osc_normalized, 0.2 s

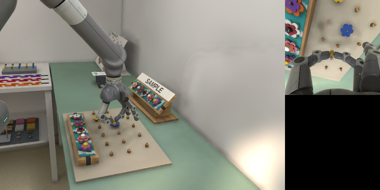R 547 204 80, 4 2 -100, 82 57 4, 8, tips 0 -19 158, 30 100 174, 0 13 160, -30 98 175. Base. Camera 512 -727 585, 14 92 -38, 99 -13 7

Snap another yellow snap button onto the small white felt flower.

[-0.258, 0.159, 0.035, 0.000, 0.000, 0.000, 1.00, 0.000, 0.000, 0.000, 0.000, -0.008, 0.003, 0.000, 0.000, 0.000, 0.000, -0.011, 0.006, 0.000, 0.000, 0.000]
